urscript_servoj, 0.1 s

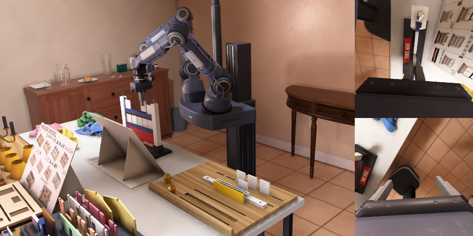R joints 4 -6 -30 120 -24 56 10, 269 -412 297, 0 0 -100, -52 -85 0, 110. L joints -13 42 29 97 141 -64 173, 416 -10 271, 0 0 -100, 93 36 0, 5. Torso joints 587. Base. Camera 865 1778 737, -32 -90 -29, -93 35 -7
servoj([0.0615, -0.0992, -0.5196, 2.0865, -0.4121, 0.9800, 0.1724]) # right
rq_move(0) # right
servoj([-0.2330, 0.7373, 0.5058, 1.7011, 2.4573, -1.1202, 3.0157]) # left
rq_move(243) # left
set_torso([0.587])
set_base([0.000, 0.000, 0.0000])

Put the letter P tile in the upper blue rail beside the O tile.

servoj([-0.2272, 0.7400, 0.5037, 1.7107, 2.4516, -1.1104, 3.0086]) # left
rq_move(255) # left
set_base([0.000, 0.000, 0.0003])
